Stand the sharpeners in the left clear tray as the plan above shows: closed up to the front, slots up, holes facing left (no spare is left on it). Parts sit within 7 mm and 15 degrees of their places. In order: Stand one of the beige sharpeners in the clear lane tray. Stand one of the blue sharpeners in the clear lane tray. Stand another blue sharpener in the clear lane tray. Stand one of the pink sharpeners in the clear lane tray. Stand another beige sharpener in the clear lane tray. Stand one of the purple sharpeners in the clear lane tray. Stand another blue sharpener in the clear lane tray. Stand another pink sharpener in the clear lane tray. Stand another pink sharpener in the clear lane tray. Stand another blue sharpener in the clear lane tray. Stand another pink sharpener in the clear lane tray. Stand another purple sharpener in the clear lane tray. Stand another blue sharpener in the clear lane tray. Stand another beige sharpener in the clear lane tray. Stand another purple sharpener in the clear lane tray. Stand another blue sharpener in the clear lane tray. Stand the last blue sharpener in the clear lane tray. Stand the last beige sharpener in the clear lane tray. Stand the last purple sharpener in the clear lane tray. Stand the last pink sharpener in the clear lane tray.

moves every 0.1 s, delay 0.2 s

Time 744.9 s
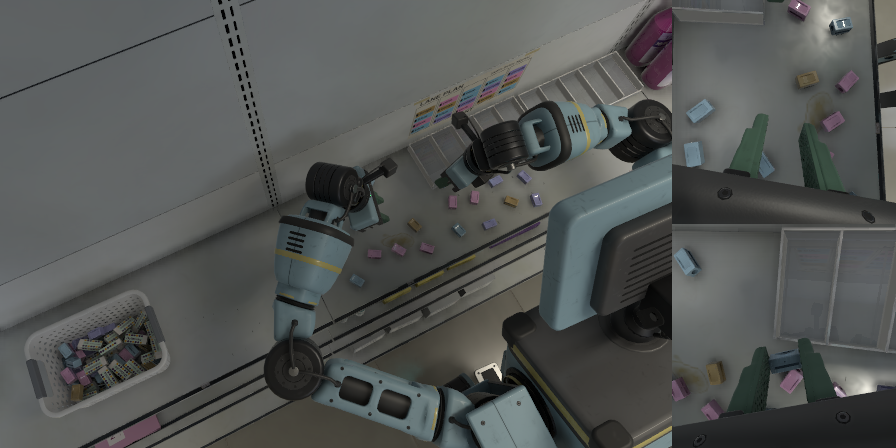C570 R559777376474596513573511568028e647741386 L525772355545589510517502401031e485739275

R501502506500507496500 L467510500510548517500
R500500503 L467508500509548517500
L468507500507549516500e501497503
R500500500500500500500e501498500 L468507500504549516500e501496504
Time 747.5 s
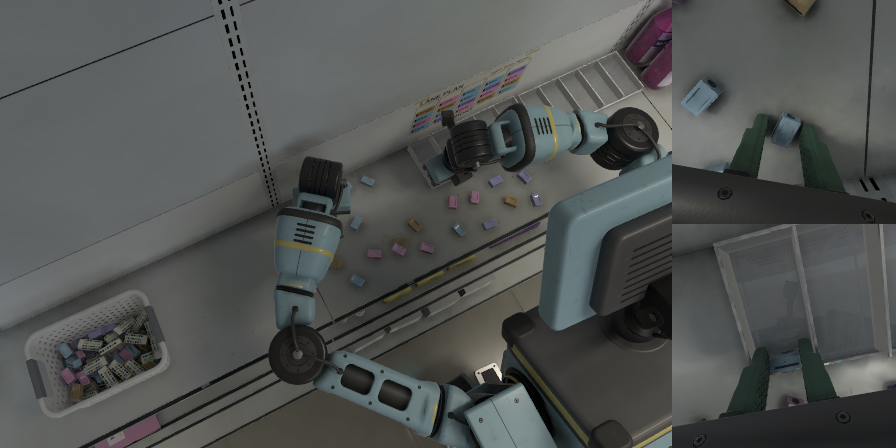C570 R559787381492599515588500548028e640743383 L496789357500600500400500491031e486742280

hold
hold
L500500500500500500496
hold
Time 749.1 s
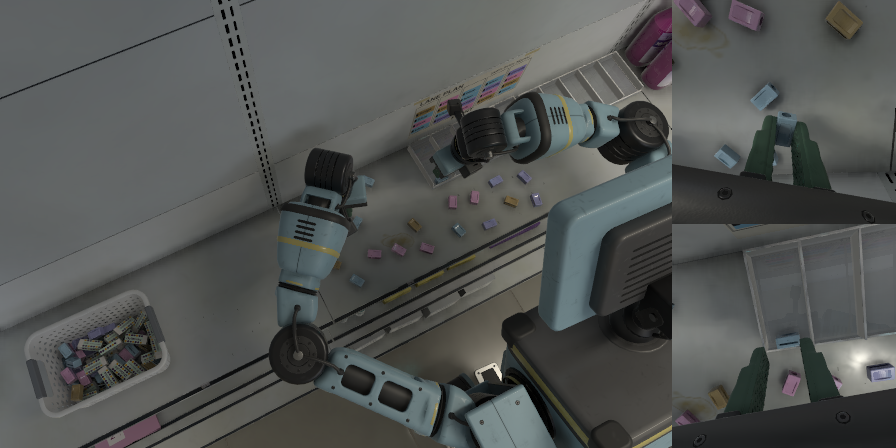C570 R559774379486598514584504554031e642737383 L510778356517599501402517492016e487740281

R507493477505469519500 L562495501502501477500
R507493477508470519500 L562495501502501477500e501515504
R507493477510471520500 L560495502502501477500e501515503
R507492477512472521500 L556495502502500478500
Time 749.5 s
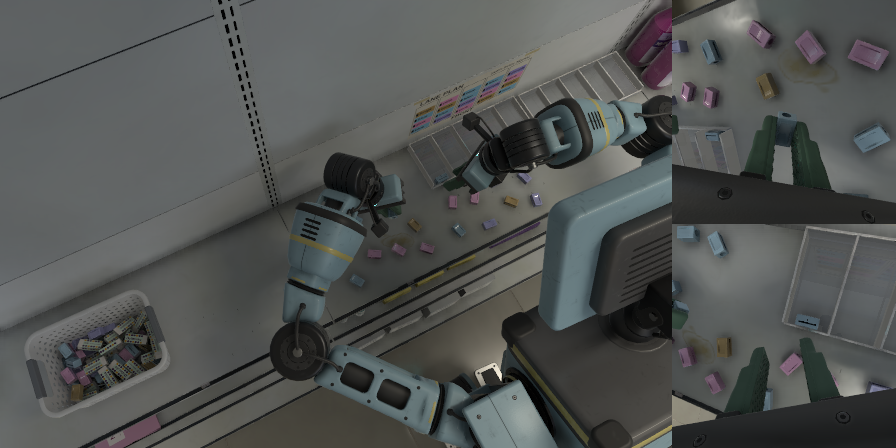C570 R562770371457590507550517585031e656742389 L536776356548588503413548494016e487745283

R508491479513474520500 L549495501502500481500
R507493482511480517500 L533497501502500487500
R504495487508486512500 L516498500501500493500
R502498493505493506500 L505499500
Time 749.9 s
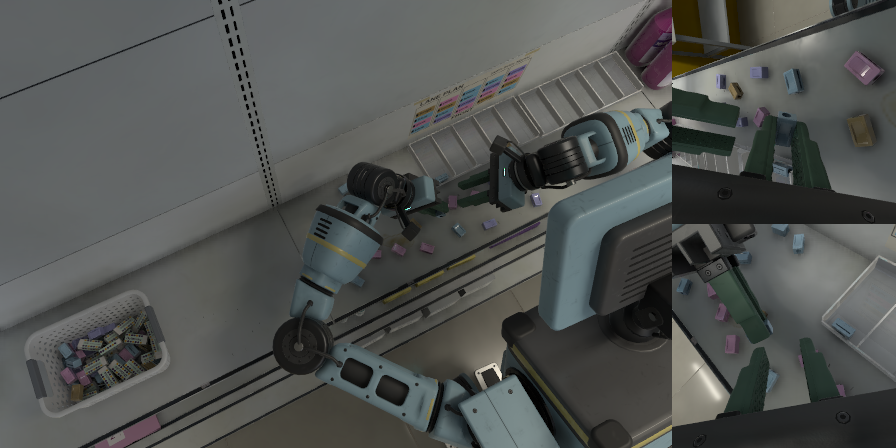C570 R565767361431573499507508599031e670750392 L560774356572569504431572495016e488752286

hold
hold
R500501500499500500500
R500500500
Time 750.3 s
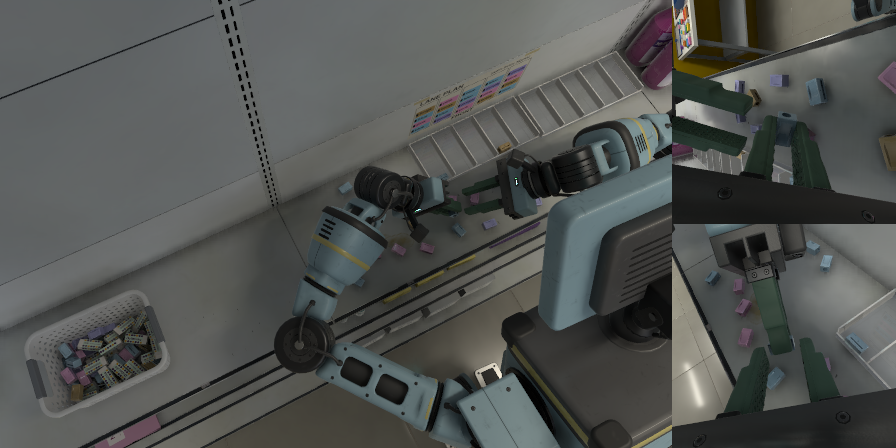C570 R567765357424564495494500600031e675754392 L564773356577564505436577496016e489754286

R499500500500500500513
R496503499
R492507498
R488511497
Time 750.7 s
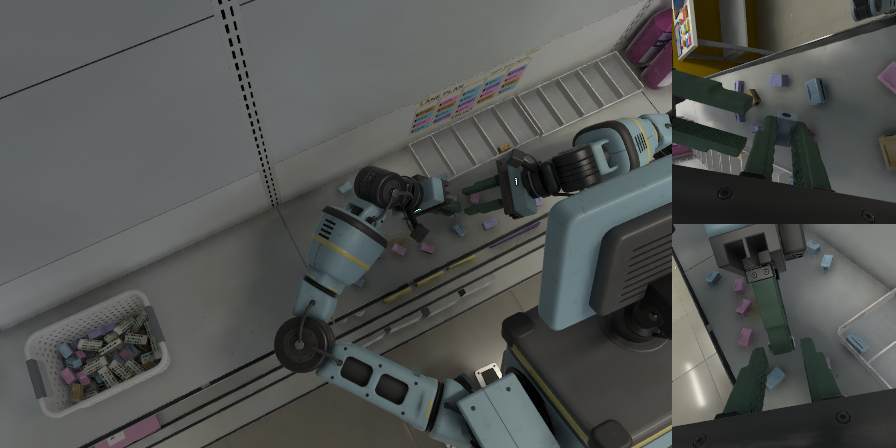C570 R566765357424564495493500600039e675754392 L564773356576564505436577496016e489754286

R485513497
R487511497
R491508499
R496504500
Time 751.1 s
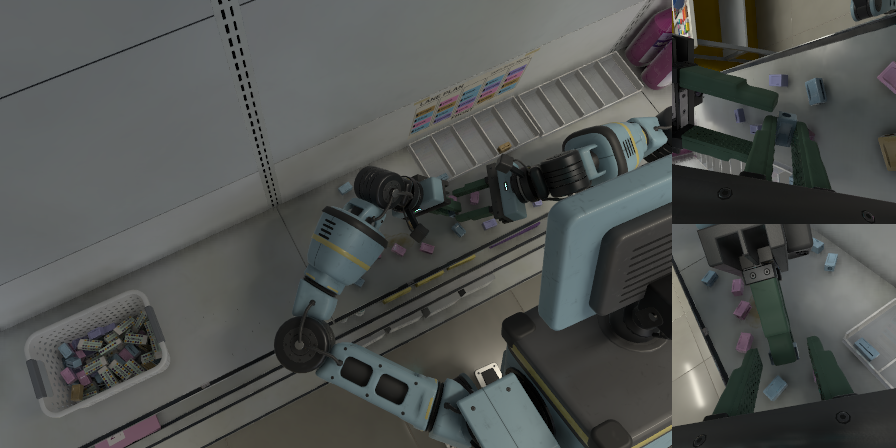C570 R562769356424564495493500600044e670756391 L564773356576564505436577496016e489754286

R499501500
hold
hold
R500500500500500500481
hold
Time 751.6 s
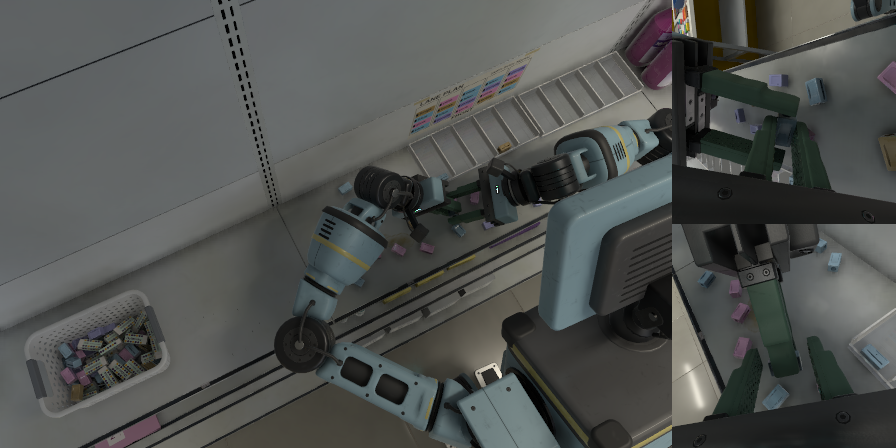C570 R559771356424564495494500600044e668757391 L564773356576564505436577496016e489754286

hold
hold
hold
hold
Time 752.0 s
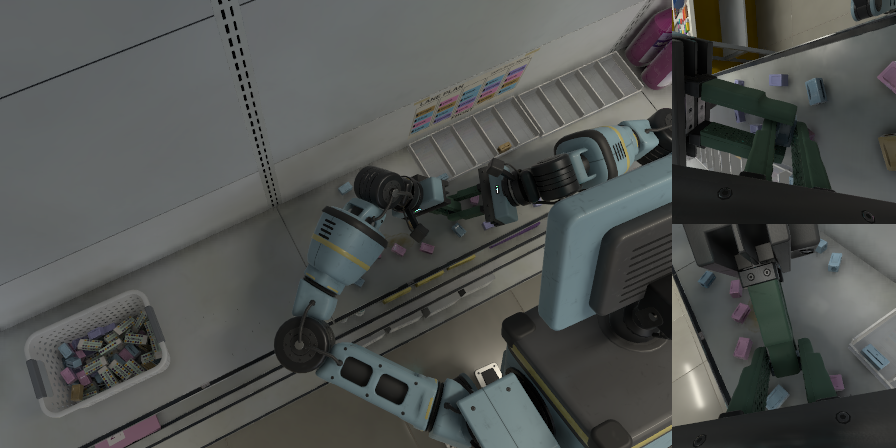C570 R559771356424564495493500600028e668757391 L564773357576564505436577496016e489754286

R500500500500500500495 L500500500500500500515
hold
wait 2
L496497500
L489491499
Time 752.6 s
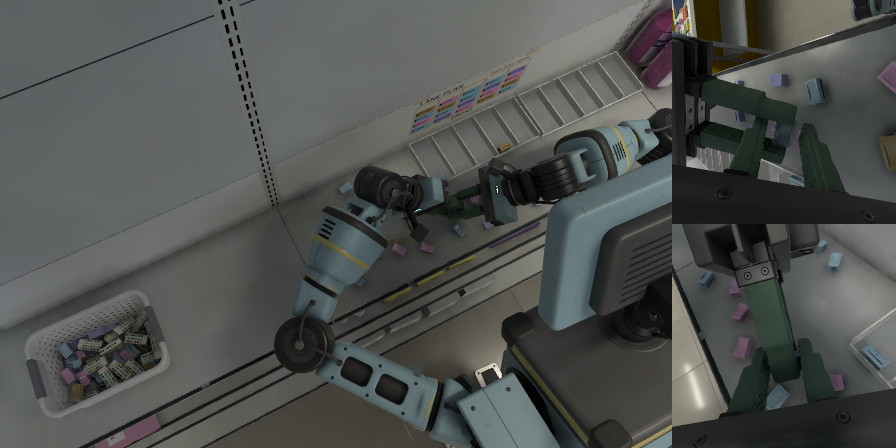C570 R559772356424564495493500600027e668757391 L564773357576564505436577496031e489754286

L481485498
R500500501 L473480496498498501500
R506501508498503497500 L469484493492493505500e495482489
R517502519494509492500 L470496489484485512500
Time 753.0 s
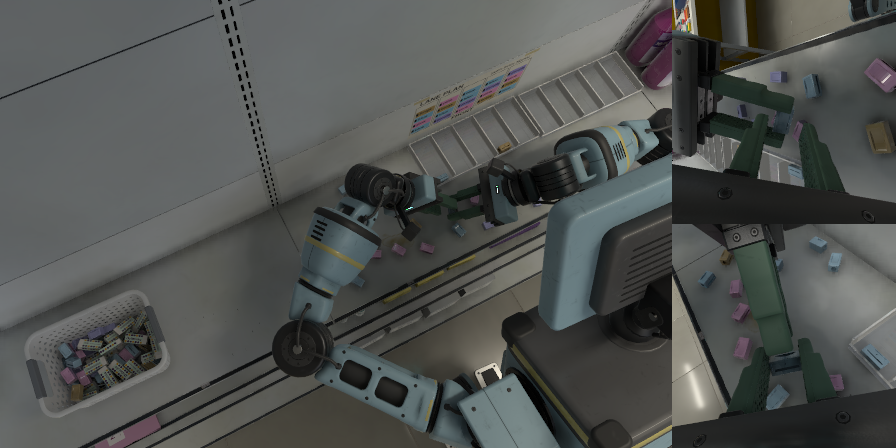C570 R559771356424564495493500600027e668757391 L558769356576564505436576496031e488753285

R528504531490516486500 L473506486479478517500
R537505542488521482500 L474512483477473519500
R542506547487524480500 L473515482477469520500
R543506548488526480500 L472515482479467521500
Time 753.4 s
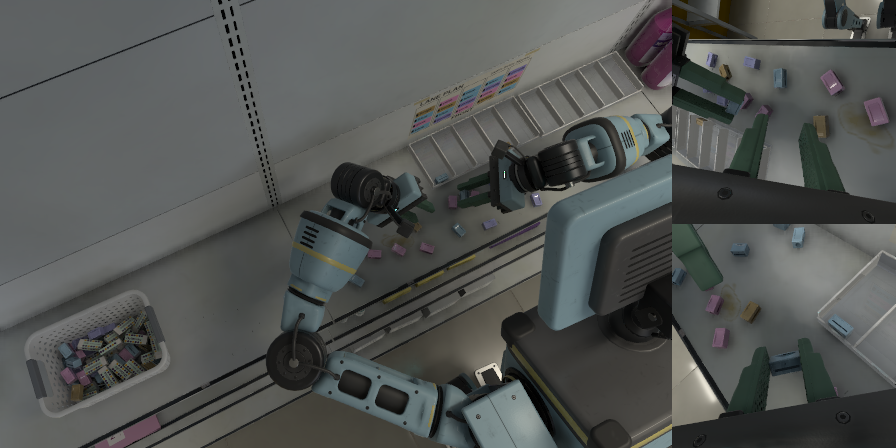C570 R568773365433574499511510599027e673755392 L546768351561579505428558462031e486745279

R543506548490528481500 L472514482482465521500e499482488
R544506548493529481500 L472514482485464521500e499482487
R544505549495530481500 L473513482489464521500
R544505548496530482500 L473512483492465521500
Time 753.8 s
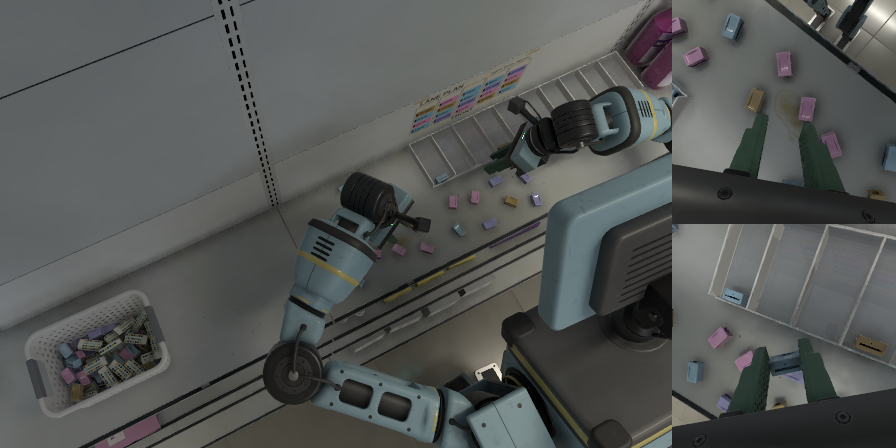C570 R586776386458591507552517584027e682749392 L534774344532595503447520418031e485738274

R538503543498527485500 L478509486495470517500
R530502533500521488500 L486506491497480511500
R519502521501513492500 L492503495498489506500
R508501509501506496500 L497501498
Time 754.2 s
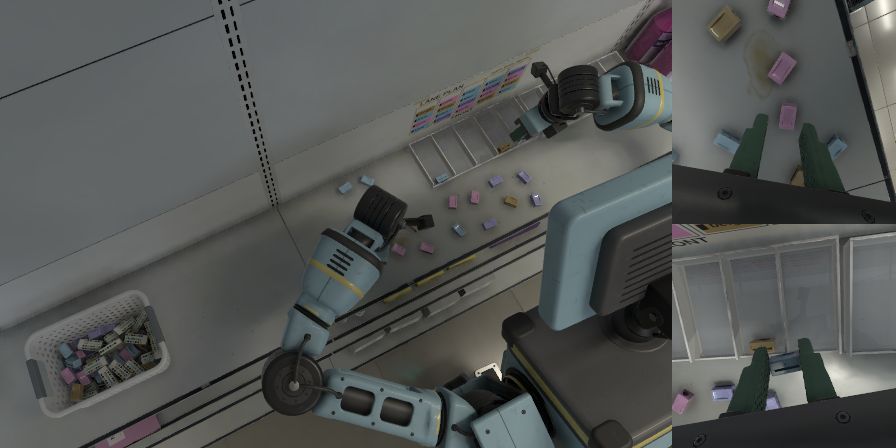C570 R604777405485598514584505555027e686744392 L523779337503600501487501401031e484733269

hold
R499500500500500500500
hold
R500501499 L501502500
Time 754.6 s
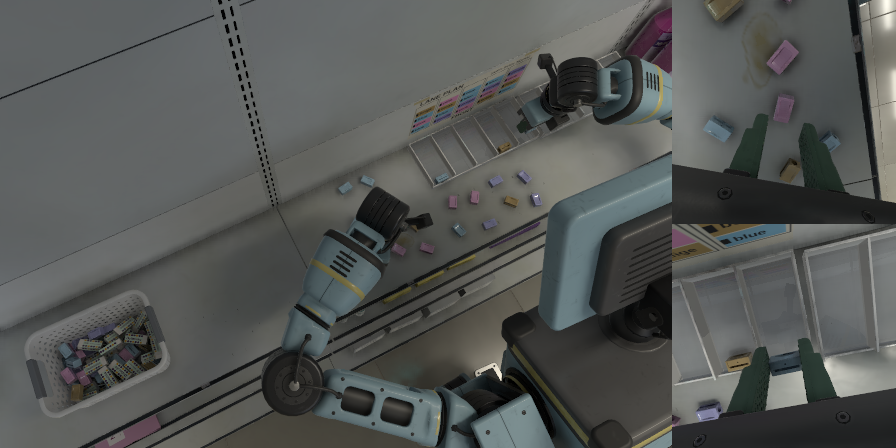C570 R607778409492599515588500547027e686743391 L522779336500600500493500400031e484733269

R500502499 L503507501
R500504499 L504512501
R500506499 L503516501
R500509498 L501517500
R500513498 L500515500
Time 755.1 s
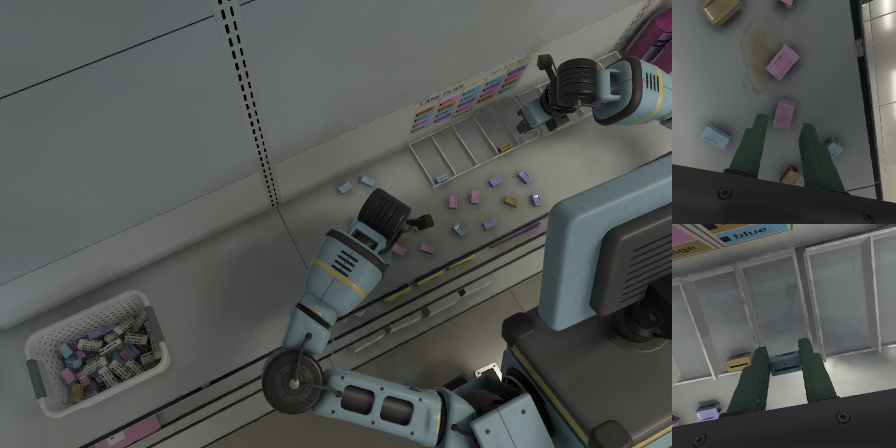C570 R607779409492599515588500547027e686744392 L523782336500600500493500400031e484734270

R500516498 L500511500
R501516498 L500506500
R501512499
R501508499
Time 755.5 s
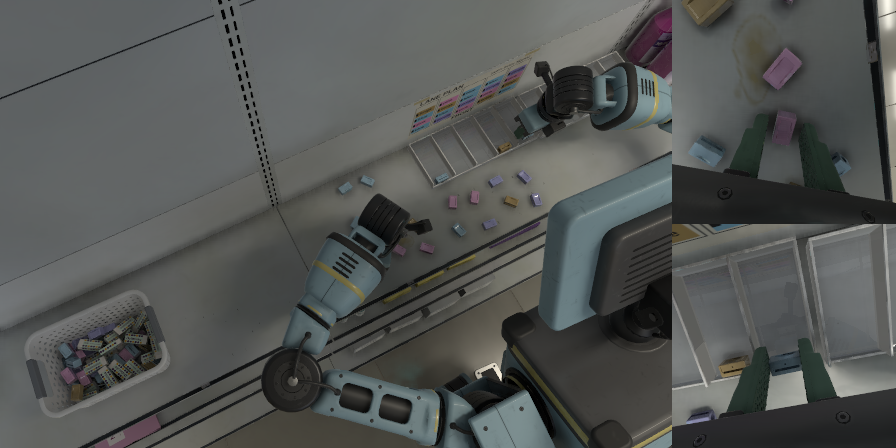C570 R607784408492599515588500548027e687746392 L523788336500600500493500400031e484737270

R500504499
hold
R500500500
hold
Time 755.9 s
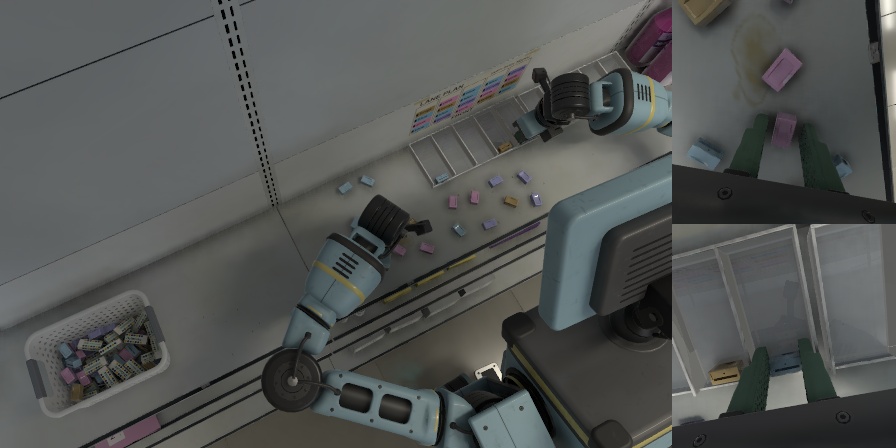C570 R608788407492599515588500548027e688748391 L523789336500600500493500400031e484737270

hold
hold
R500501500
hold
hold
R500502500
hold
hold
R500500500
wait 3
R500500500500500500510 L500500500500500500482
R500500500500500500503
hold
hold
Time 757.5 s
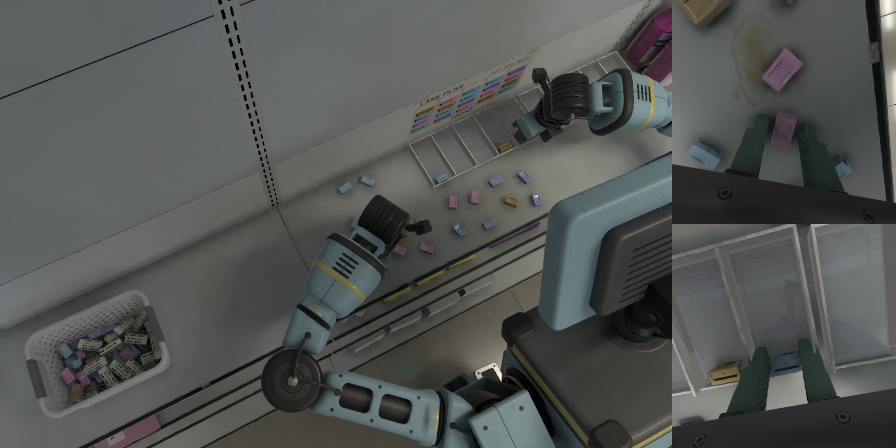C570 R608788407492599515588500548027e688748391 L523789336500600500493500400022e484737270

hold
L500500500500500500496
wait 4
R500494500 L500493500
R500487500 L501484500500499500500
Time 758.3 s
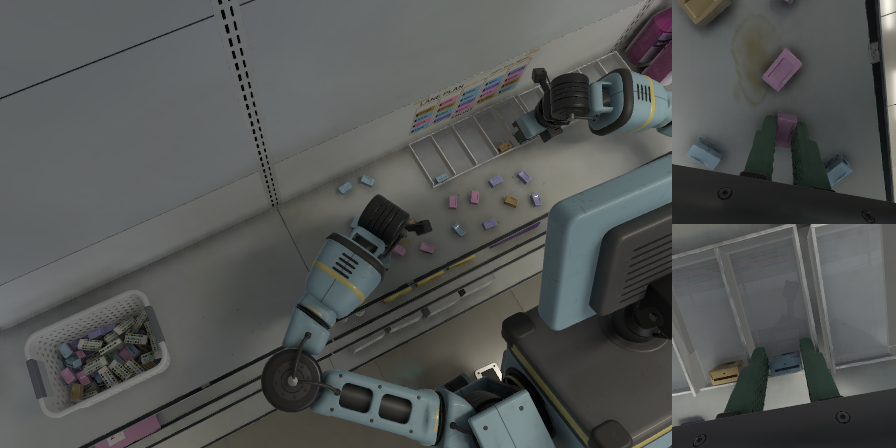C570 R608788407492599515588500548030e688748391 L523789336500600500493500400016e484737270

R500478500 L505477502500495498500
R499472498 L511476505499489494500
R494473493500496503500 L521483510497478487500
R487480484501490506500 L529491515495468482500
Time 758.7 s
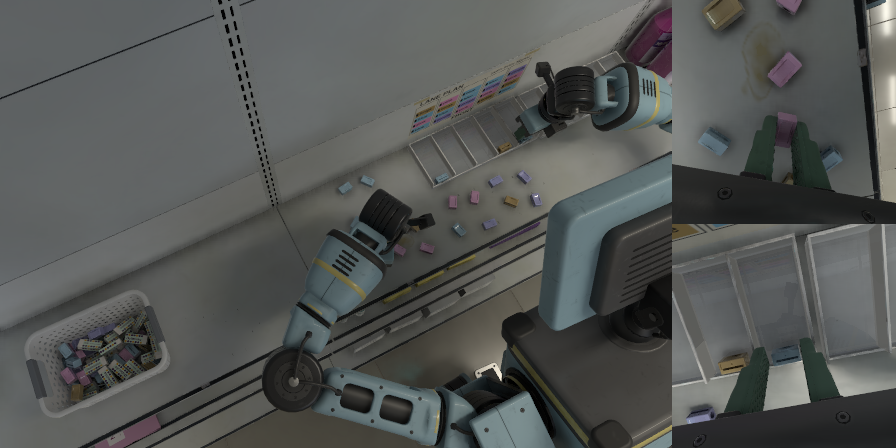C570 R608781407492599515588500547030e687746391 L525781337502600500498500400016e484735270

R475487471502482511500 L534496518492462479500e503501513
R465491459503475515500 L536496518489461478500e504501514
R461493453505471517500 L536495518486462478500e504504515
R460493451507471519500 L536495518483463478500e504506515
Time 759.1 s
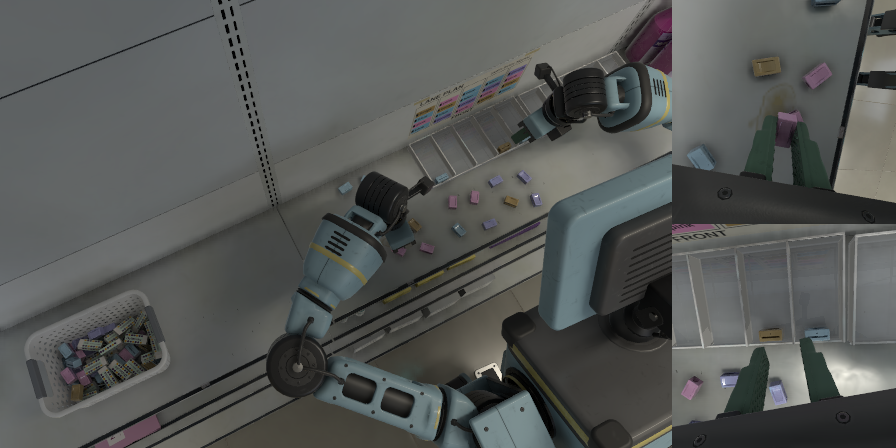C570 R600773398477596514577509564030e686743391 L537777343529596497543485411016e486734276

R460493451509472519500 L536495519480464479500
R460491451511473519500 L535494519477466479500
R461491451513475520500 L533495517476470480500
R462491453514477520500 L529495515477474482500
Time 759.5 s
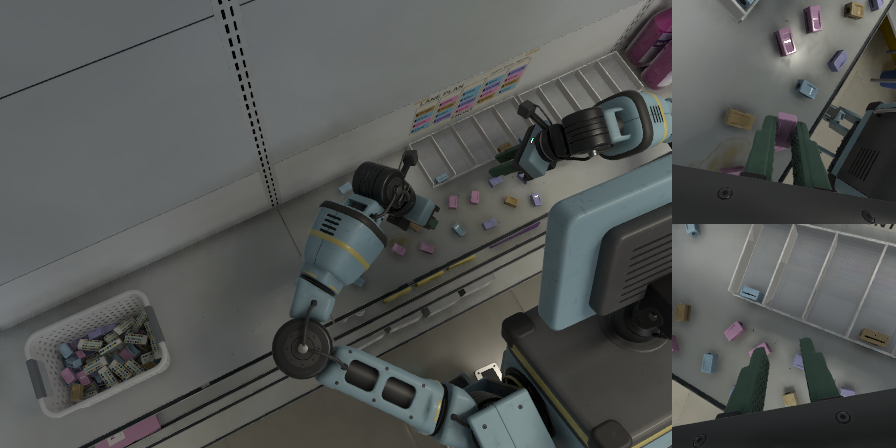C570 R583769377448585509540515590030e683748392 L553775351558581496571447453016e488736282

R470492462512481516500 L520497510484483487500
R479495473509487512500 L509499506491491493500
R489497486505494507500 L503499502
hold
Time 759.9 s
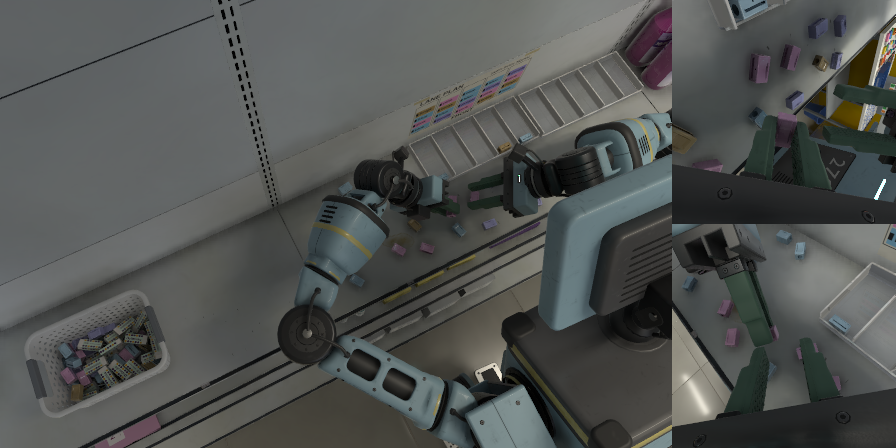C570 R568766359426567504507503600030e674753392 L564773356576565497565424495016e490740288

R500500500
hold
hold
L500500500
hold
R500501501
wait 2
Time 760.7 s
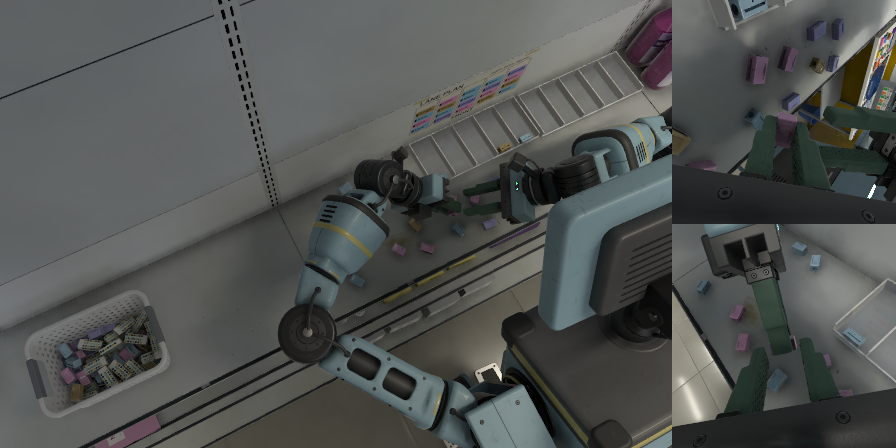C570 R567765357423564503504500600030e672754392 L564773356576564497564424497016e490740288

hold
R496503499500500500513
R492506498
R488510498
R486512499
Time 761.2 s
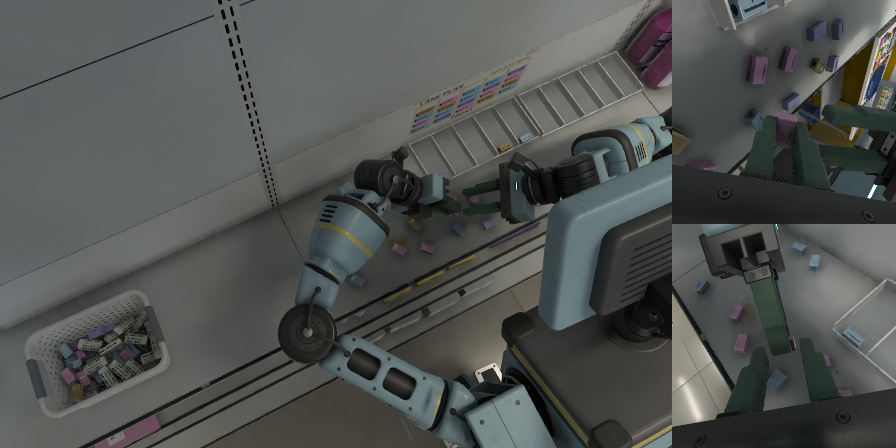C570 R566766357423564503504500600030e672755392 L564773356576564497564424497016e490740288

R488510500
R492507499
R496503500
hold
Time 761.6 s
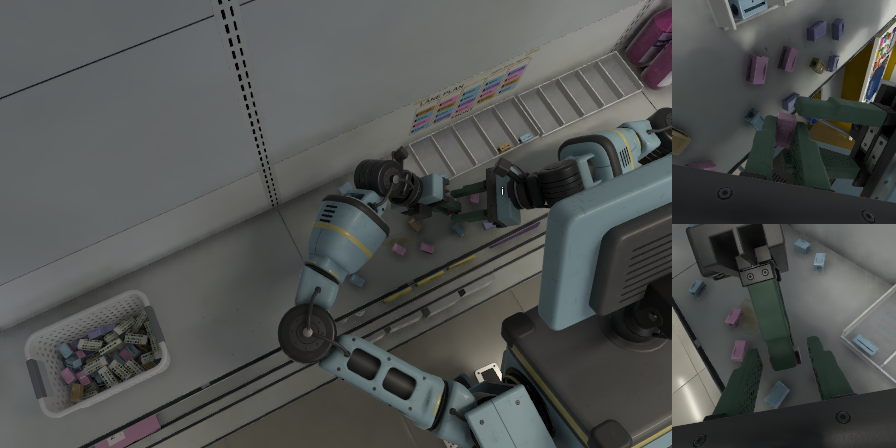C570 R561770356423564503504500600043e668757391 L564773356576564497564424497016e490740288

R500500500
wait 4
R500499499
hold
hold
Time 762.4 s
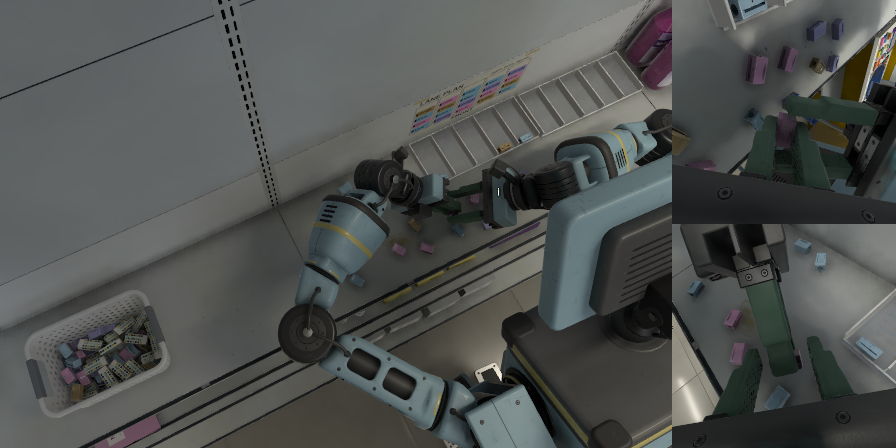C570 R560771356423564503504500600043e667758391 L564773356576564497564424497016e490740288

hold
R500500500500500500481
hold
hold
hold
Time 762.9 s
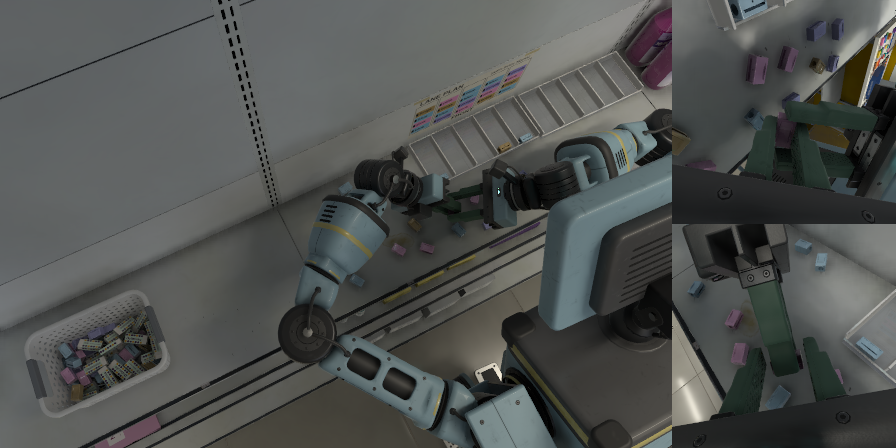C570 R560771356423564503504500600030e667757391 L564773356576564496564424497016e490740288

hold
R500500500500499500495
hold
hold
R500500499500500500500
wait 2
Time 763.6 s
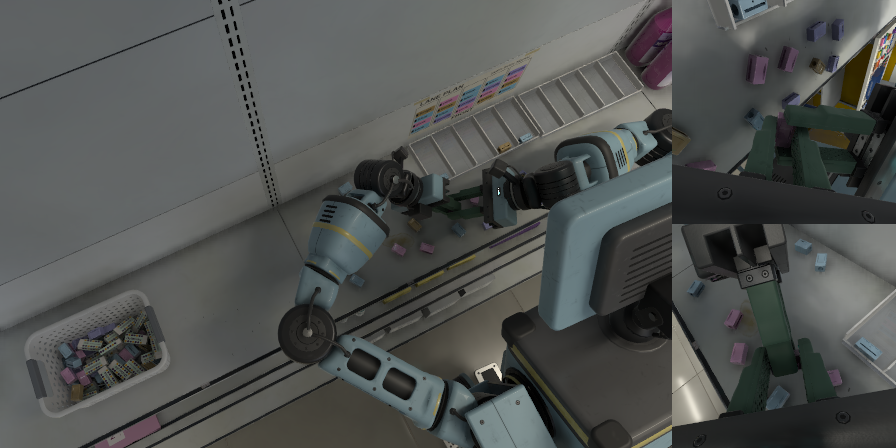C570 R560771356423564503504500600027e667757391 L564773356576565497564424497016e490740288

L500500500500500500515
hold
hold
hold
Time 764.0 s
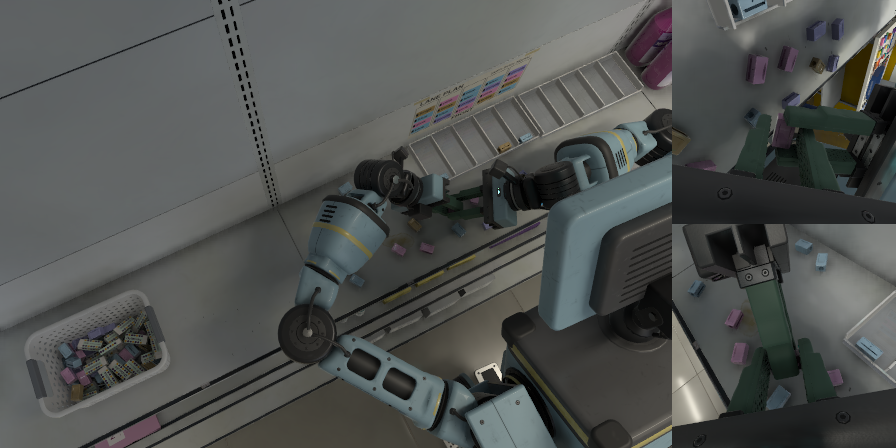C570 R560771356423564503504500600027e667757391 L564773356576565497564424497030e490740288

L497497500
L491492500
L481485500500499500500
R500500501 L472480499499498501500e497490490
R504501506498503497500 L465483495495495505500e497483487
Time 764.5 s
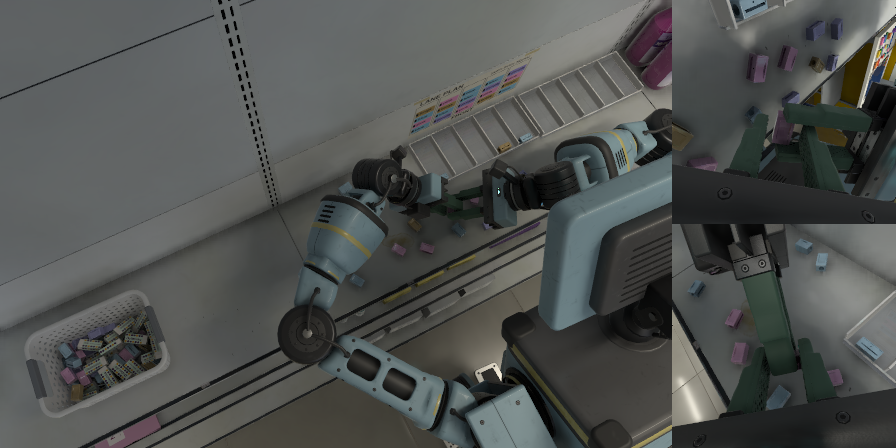C570 R560771356423564503504500600027e667757391 L562772356576564497564424497031e490740287

R511503516494507493500 L462494488488489511500e496483483
R519505528490513488500 L459506482483482517500e495483478
R526506539487520484500 L457512479481477520500
R531506545486524481500 L455513477482474522500
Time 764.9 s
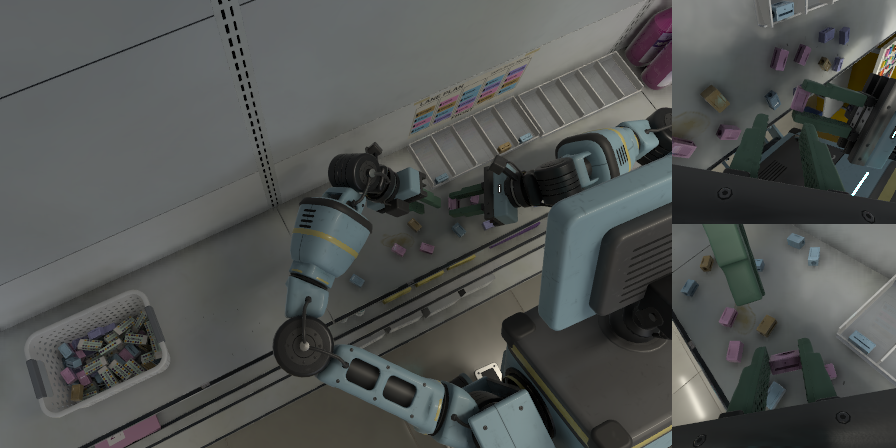C570 R562772359427568504509504600027e668756391 L548766354571570497570429509031e488734282

R533508547487525480500 L455515476483472522500
R532506546489526481500 L455514477486470522500
R532506546491528481500 L454514476488469522500
R532506546493528481500 L454513476491469522500e499491474
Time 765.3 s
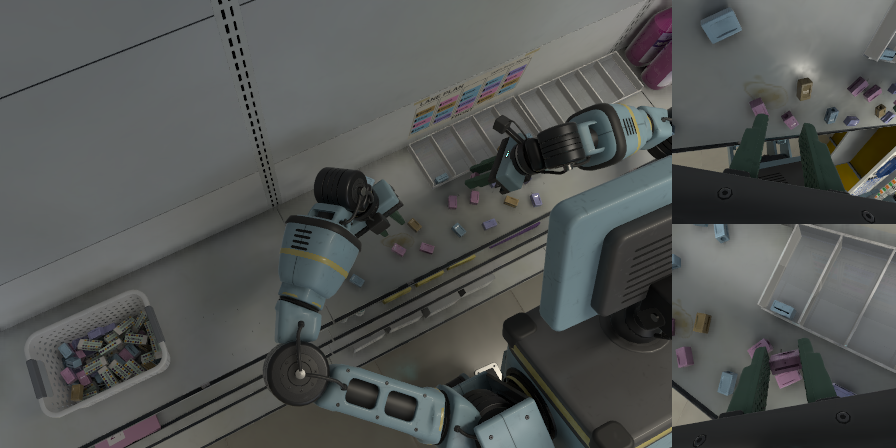C570 R574774377449585509543516589027e673751392 L529771345546589499576461552031e486728271

R532505546495528482500 L455512476493468522500
R527504538498524485500 L461510480496472519500
R519502527500517489500 L470507485498478515500
R510501515500510494500 L481505490499486509500
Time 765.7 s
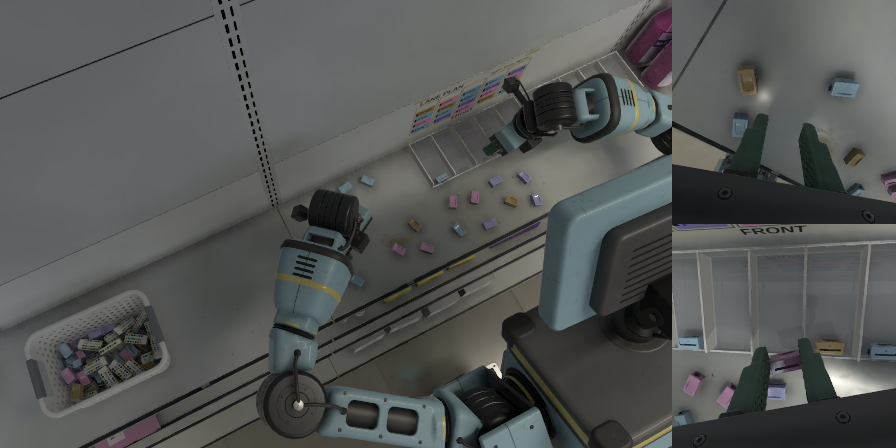C570 R588777397479597513578509562027e674746392 L510777335515599500551492586031e485725259

R504501506 L492502496499494504500
L498500499
hold
hold
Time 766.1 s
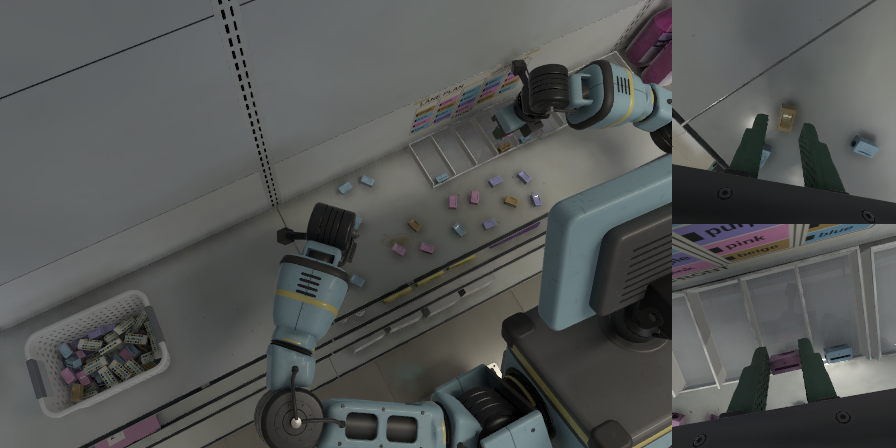C570 R594778405492599515588500547027e673744392 L501779331500600500531500595031e484726255

R499503500 L503504501
R499507500 L505509502500501500500
R500513500 L505514502
R500517499 L504517502
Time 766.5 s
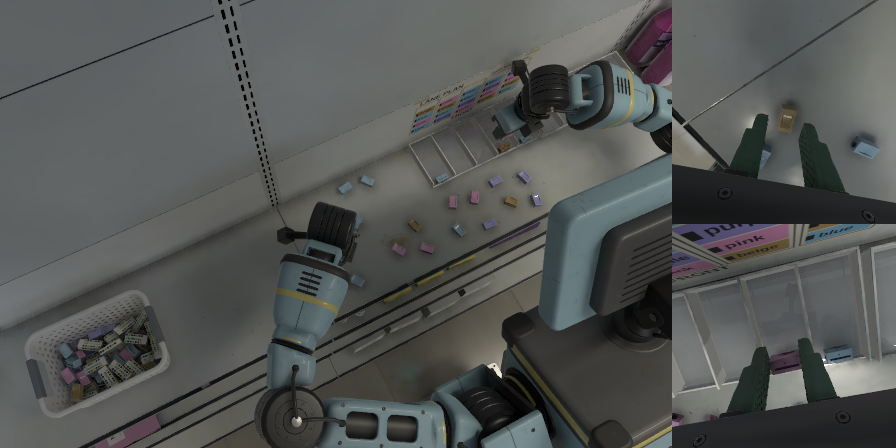C570 R593778405491598515588500547027e673744392 L501780331500600500531500595031e484726255

R500517498 L502517501
R501514498 L500515500
R501510499 L500509500
R500506499 L500504500
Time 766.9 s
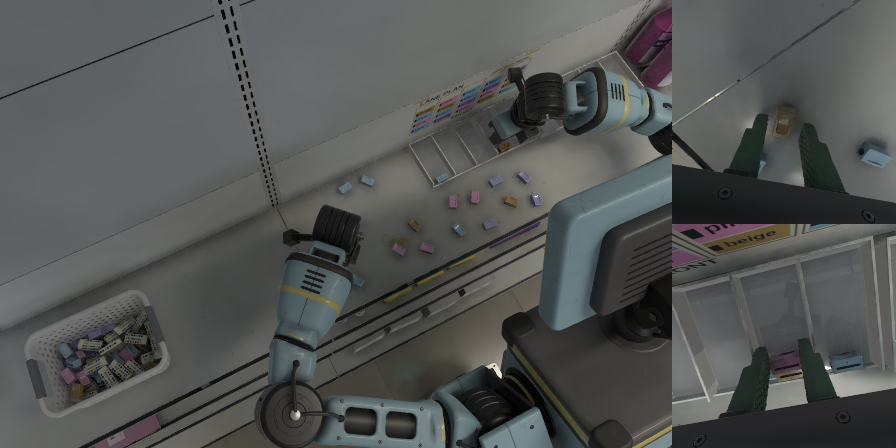C570 R593785405491598515588501547027e674747392 L503786331500600500532500595031e484728256

L500501500
hold
R500502500500500499500
hold
